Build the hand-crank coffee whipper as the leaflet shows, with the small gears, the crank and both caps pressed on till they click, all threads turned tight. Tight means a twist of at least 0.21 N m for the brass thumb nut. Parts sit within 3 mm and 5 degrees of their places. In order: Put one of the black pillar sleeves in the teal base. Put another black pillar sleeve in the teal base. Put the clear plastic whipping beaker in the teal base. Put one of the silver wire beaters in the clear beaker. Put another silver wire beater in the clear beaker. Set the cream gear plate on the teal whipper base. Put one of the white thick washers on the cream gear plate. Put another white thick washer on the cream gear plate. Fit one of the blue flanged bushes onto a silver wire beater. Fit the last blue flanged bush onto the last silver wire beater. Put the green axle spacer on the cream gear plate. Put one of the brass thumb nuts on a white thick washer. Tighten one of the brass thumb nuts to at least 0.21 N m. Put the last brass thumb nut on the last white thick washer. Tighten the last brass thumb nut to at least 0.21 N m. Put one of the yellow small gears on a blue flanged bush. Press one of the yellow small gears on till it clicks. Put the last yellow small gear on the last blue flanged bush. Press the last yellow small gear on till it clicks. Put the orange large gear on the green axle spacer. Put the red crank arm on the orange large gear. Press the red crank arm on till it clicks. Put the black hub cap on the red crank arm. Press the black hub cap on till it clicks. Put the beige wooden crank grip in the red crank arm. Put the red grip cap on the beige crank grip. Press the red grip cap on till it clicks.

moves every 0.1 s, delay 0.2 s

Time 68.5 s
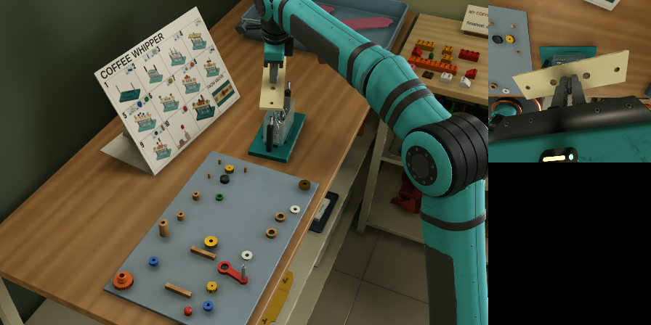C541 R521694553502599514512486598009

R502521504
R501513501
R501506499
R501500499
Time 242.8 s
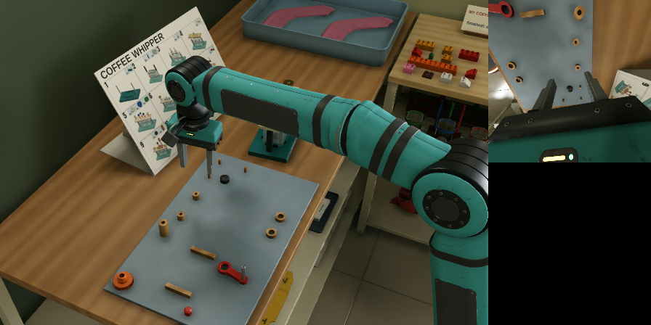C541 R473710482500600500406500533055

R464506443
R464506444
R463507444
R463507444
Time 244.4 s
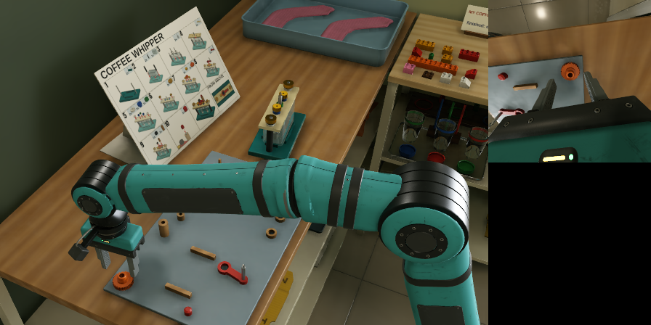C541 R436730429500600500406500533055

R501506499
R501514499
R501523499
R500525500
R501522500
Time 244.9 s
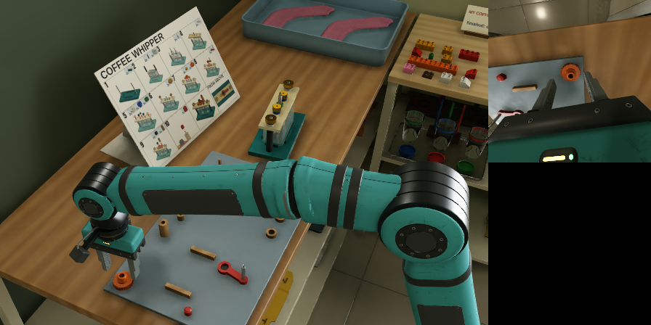C541 R437733429500600500406500533055

R501516500
R501508499
hold
hold
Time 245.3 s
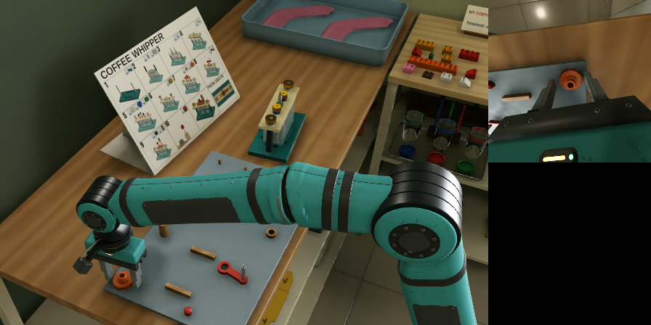C541 R437741429500600500406500533055

hold
R501499499500500500460
R501499499500500500460
R501499500500500500460
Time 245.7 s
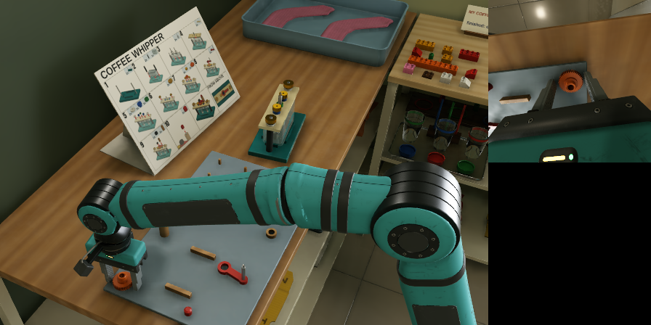C541 R437742429500600500406500533055

R500499500500500500490
R500499500500500500490
R501499499500500500490
R501499499
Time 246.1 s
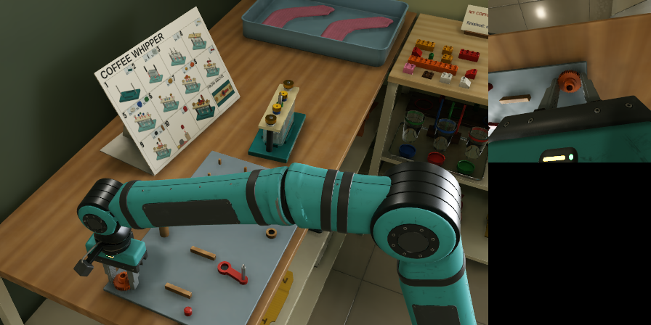C541 R437742429500600500406500533040

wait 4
R501484500
R503469503
R511455514
R519453526
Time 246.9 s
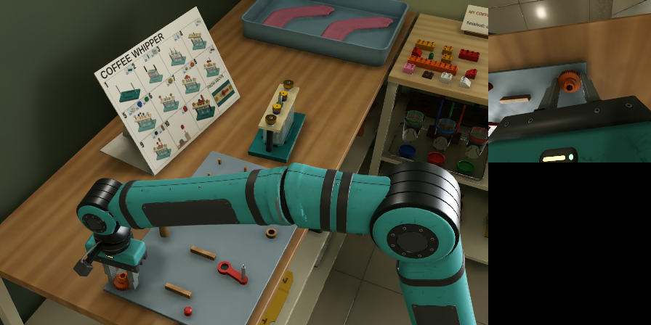C541 R436741429500600500406500533040

R528461539
R534472547
R537481552
R539483554
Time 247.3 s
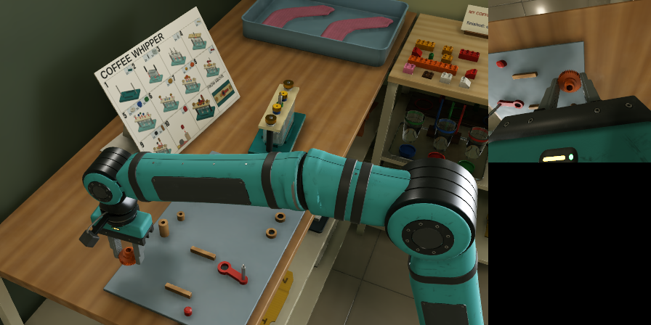C541 R442726437500600500406500533040

R538483554
R538483554
R538483553
R538483553
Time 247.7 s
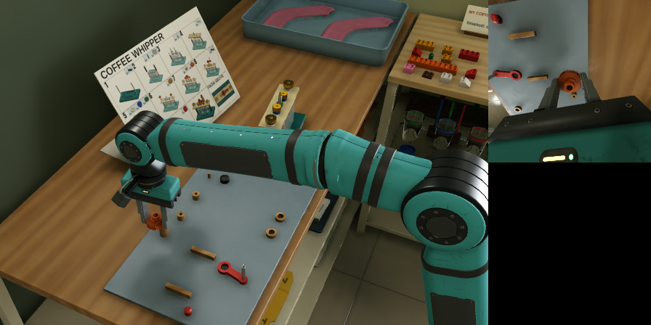C541 R455720455500600499406500533040

R538483553
R538484553
R538484553
R538484553
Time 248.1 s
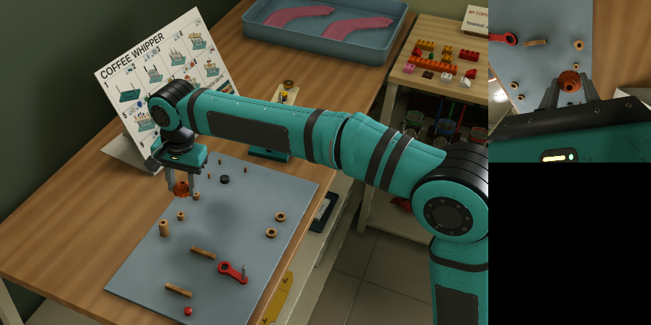C541 R468715474500600499406500533040

R538483553
R538483553
R538483553
R538483553
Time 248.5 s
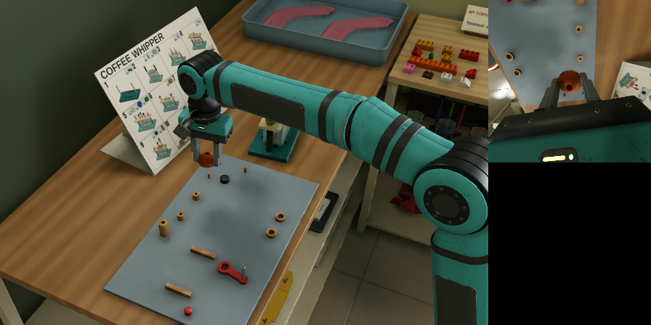C541 R481710493500600499406500533040

R538483553
R538483553
R538483553
R538483553
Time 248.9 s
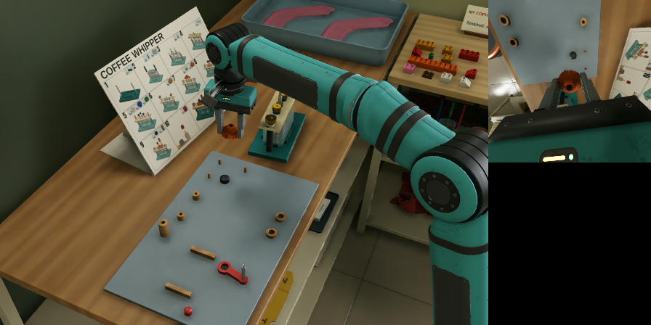C541 R495704512500600499406500533040

R538483553
R538484552
R538484552
R536486550
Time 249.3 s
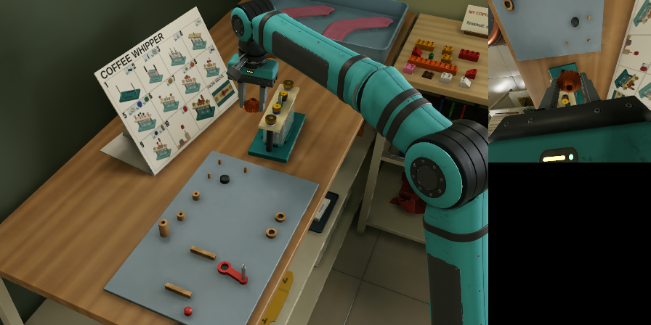C541 R508699531500600499406500533040

R531492543
R525501534
R518513523
R512520515
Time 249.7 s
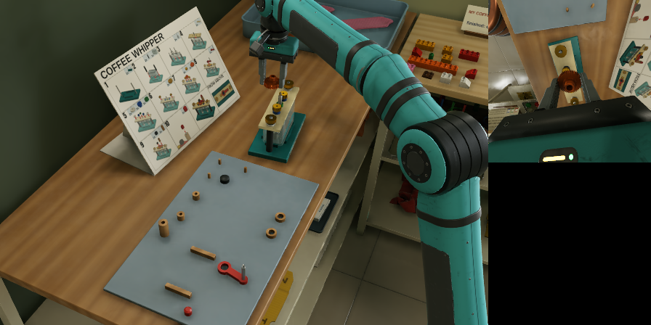C541 R521694549500600499406500533040

R507524507
R503521502
R502514500
hold
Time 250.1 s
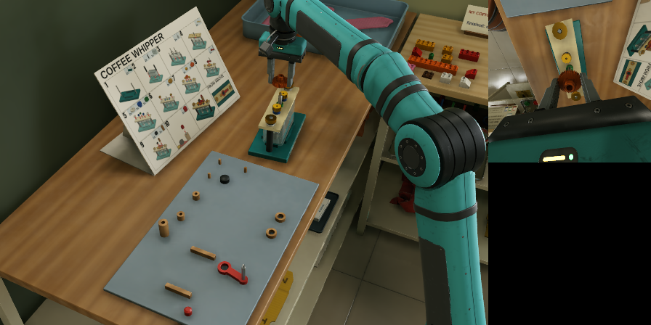C541 R525700556500600499405500533040

hold
hold
R501502499
R501505499
R501509499
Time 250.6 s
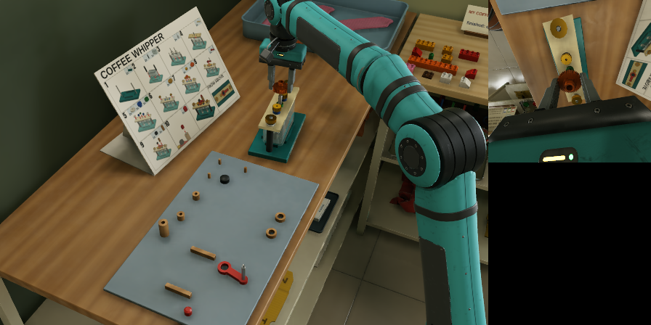C541 R526704556500600500406500533040

R501509499
R501509499
R500507499
R500505499
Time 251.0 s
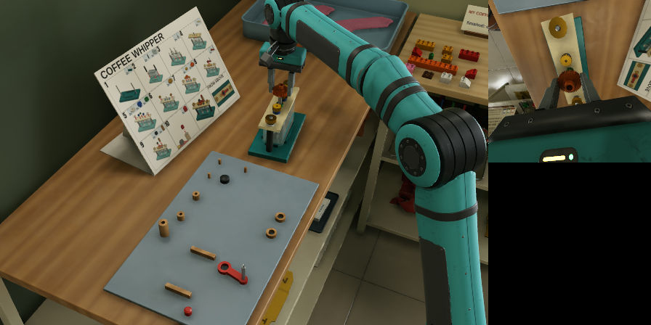C541 R526707556500600500406500533040

hold
hold
hold
R501504499
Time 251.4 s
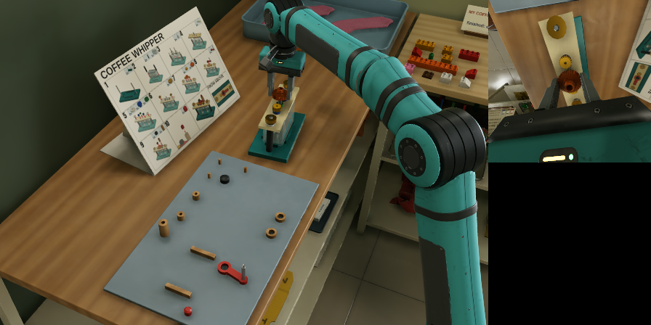C541 R526710556500600500406500533040

R501510499
R501514499
R501513499
R501509498
